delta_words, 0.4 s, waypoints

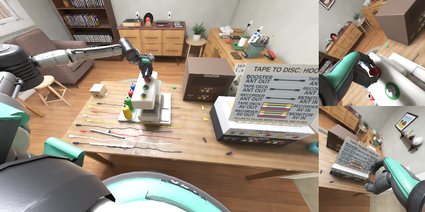R 475 99 62, 5 99 13, 33 -14 93, 44, tips 16 17 125, 24 76 125, 6 76 125, -10 40 66, -21 39 59. L -80 380 548, -1 100 0, -43 0 -90, 29, tips 15 -25 124, 24 -69 125, 6 -69 125, -10 -40 64, -21 -39 58. Base. Head 20 48. Camera 644, -1 77 64, 100 2 0

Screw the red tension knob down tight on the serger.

R right 0 open 1t500500500i500500500m500500500r500500499l500500500 L right 1 up 1 away 4 ccw 49t501500500i500500500m500500500r500500501l501500501 B500500500
